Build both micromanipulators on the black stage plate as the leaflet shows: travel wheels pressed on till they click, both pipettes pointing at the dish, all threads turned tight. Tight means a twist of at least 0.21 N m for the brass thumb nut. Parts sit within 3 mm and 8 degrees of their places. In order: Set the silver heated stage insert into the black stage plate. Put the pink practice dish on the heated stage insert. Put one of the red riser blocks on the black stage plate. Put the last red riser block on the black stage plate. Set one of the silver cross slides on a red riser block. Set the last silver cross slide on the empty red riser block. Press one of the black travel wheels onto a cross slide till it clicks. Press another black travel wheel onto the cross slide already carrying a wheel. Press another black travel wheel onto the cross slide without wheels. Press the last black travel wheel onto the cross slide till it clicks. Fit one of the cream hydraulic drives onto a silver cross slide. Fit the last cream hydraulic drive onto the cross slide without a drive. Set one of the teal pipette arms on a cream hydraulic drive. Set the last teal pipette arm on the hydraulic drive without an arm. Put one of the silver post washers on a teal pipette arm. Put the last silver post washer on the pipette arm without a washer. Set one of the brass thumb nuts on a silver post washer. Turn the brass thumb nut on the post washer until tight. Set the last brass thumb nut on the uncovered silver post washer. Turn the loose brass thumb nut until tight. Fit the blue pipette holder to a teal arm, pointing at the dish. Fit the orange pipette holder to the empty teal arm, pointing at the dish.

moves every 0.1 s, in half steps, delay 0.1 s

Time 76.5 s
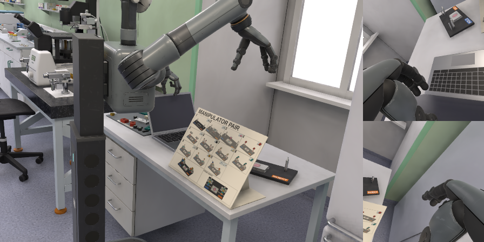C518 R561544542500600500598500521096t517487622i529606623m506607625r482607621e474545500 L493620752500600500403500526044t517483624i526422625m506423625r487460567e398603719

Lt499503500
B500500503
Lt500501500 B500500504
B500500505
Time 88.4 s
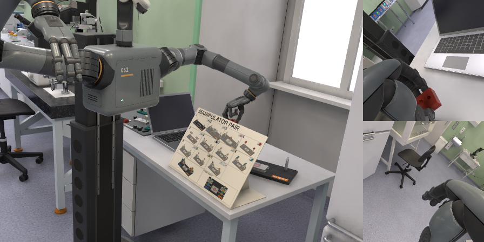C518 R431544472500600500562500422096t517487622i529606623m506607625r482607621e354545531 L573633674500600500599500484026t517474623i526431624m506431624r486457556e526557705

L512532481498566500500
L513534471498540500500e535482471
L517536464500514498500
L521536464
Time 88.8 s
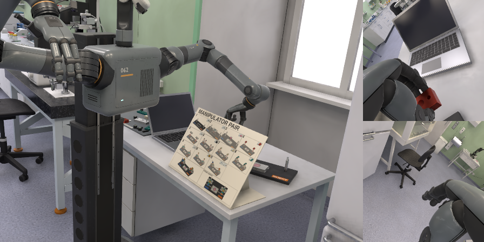C518 R431544472500600500562500422096t517487622i529606623m506607625r482607621e354545531 L576640668499600500585501447026t517474623i526431624m506431624r486457556e535554699

L517538466e519562490
L509538469
L504530476
L501514488
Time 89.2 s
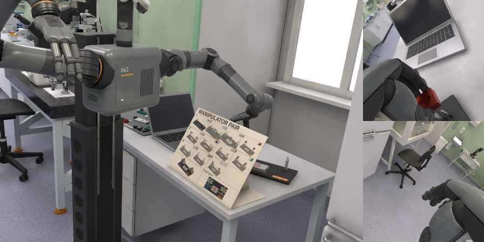C518 R431544472500600500562500422096t517487622i529606623m506607625r482607621e354545531 L579649661499600500585501447026t517474623i526431624m506431624r486457556e538566697

hold
hold
hold
L498502500498504498500
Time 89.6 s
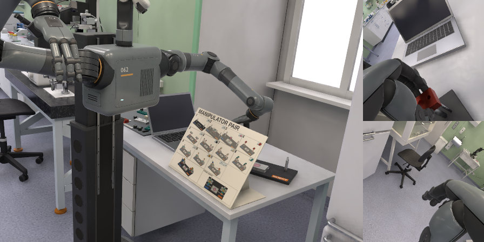C518 R431544472500600500562500422096t517487622i529606623m506607625r482607621e354545531 L579649660500600500585500447026t517474623i526431624m506431624r486457556e538567697

L498506500498506496500
L498514500
L500522500
L500524500
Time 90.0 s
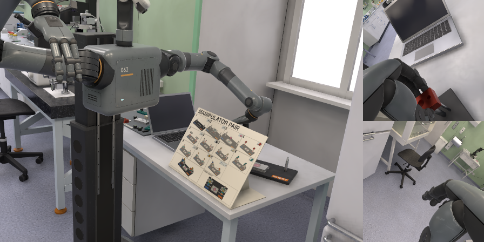C518 R431544472500600500562500422096t517487622i529606623m506607625r482607621e354545531 L579652660501600499584498445026t517474623i526431624m506431624r486457556e537568697

L500522500
L500520500
L500518500
L500524500
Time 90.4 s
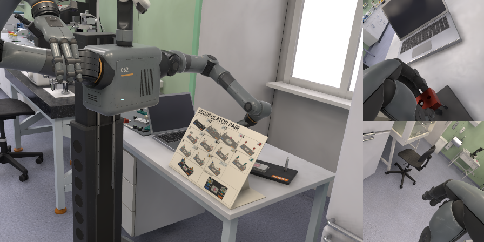C518 R431544472500600500562500422096t517487622i529606623m506607625r482607621e354545531 L579656660501600499584498445026t517474623i526431624m506431624r486457556e537572696

L500532500
L500534500
L500534500
L500534498
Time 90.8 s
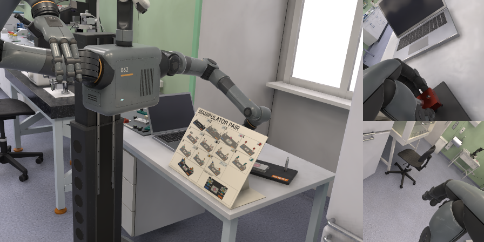C518 R431544472500600500562500422096t517487622i529606623m506607625r482607621e354545531 L579664661501600499584498445026t517474623i526431624m506431624r486457556e537577695

L500532498
L500522500
L500512500t502480494i499511497m500510497
L500506500t501493498i500504499m500504499
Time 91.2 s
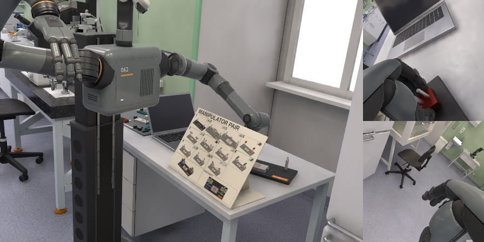C518 R431544472500600500562500422096t517487622i529606623m506607625r482607621e354545531 L579669660501600499584498445026t517474623i526431624m506431624r486457556e537581694

Lt500501500i500499500m500499500
Lt500501500i500499500m500499500
Lt500501500i500498500m500498500
Lt500502500i500498500m500498500
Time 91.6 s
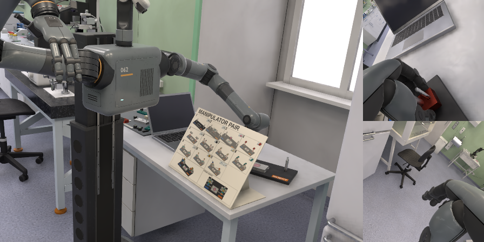C518 R431544472500600500562500422096t517487622i529606623m506607625r482607621e354545531 L579669660502600499584498445031t516476623i526429624m506429624r486457556e537581694

Lt500506500i500495500m500495500r500501502
L500500500m500496500r500501505
L500498500t500503500i500498500m500498500r500502507
L500478500i500501500r500502506
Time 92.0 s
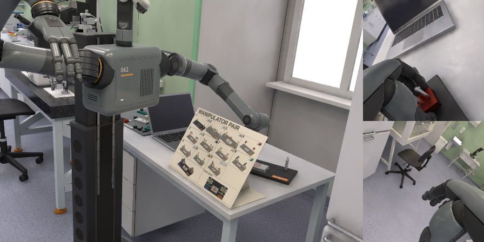C518 R431544472500600500562500422096t517487622i529606623m506607625r482607621e354545531 L579669660501600499584498445040t516481623i526424624m506425624r487459562e537581694

L500452504t500503500i500498500m500498500r500501505
L506424524t500503501
L508402537m500498500r500500502
L504380526500500502500
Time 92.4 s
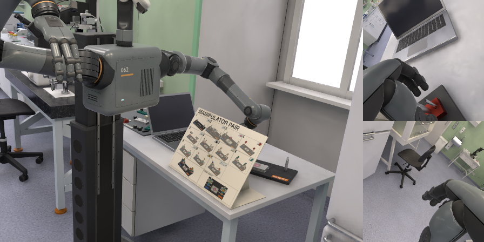C518 R431544472500600500562500422096t517487622i529606623m506607625r482607621e354545531 L580651666502600499584498445045t516484624i526423624m506423625r487460566e537567698

L501370506
L499386488500500504500e500388480
L496406476e493450493
L496420476500500504500e489498509
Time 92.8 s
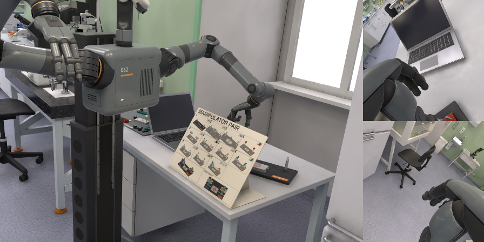C518 R431545472500600500562500422096t517487622i529606623m506607625r482607621e354545531 L580630663501600499583499445045t516484624i526422624m506423625r487460566e536546696

L495440486e489504511
L497462490e498502502
L497484494
L500494496
